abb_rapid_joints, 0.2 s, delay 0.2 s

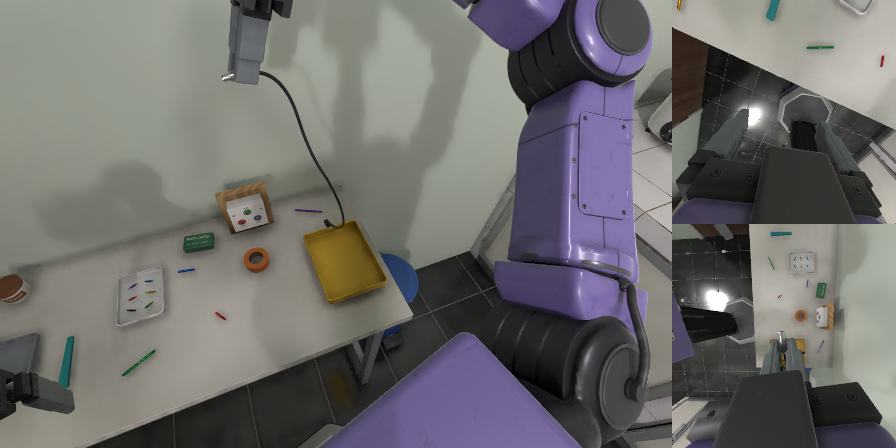R joints 132 42 80 79 -5 -123 2, 499 -171 508, 3 34 -94, 100 -8 0, 11. L joints 151 65 31 132 -47 -90 79, 379 261 223, 0 0 -100, 0 -100 0, 94. Torso joints 786. Base. Head -34 52. Camera 112 -43 695, 51 -35 -78, -57 -82 0
T_ROB_R: MoveAbsJ [132.2,41.7,80.1,78.8,-4.9,-122.8,1.5], vmax, fine, tool0;
T_ROB_R: g_MoveTo 11.2;
T_ROB_L: MoveAbsJ [151.3,64.8,30.7,132.1,-47.3,-89.6,79.0], vmax, fine, tool0;
T_ROB_L: g_MoveTo 94.0;
Set_torso [785.9];
Set_base [0.0,0.0,0.0];
Set_head [-34.4,51.6];

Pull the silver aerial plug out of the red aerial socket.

T_ROB_R: MoveAbsJ [132.1,41.8,80.1,79.0,-5.1,-122.7,1.5], vmax, fine, tool0;
T_ROB_R: g_MoveTo 0.0;
Set_head [-34.2,51.5];
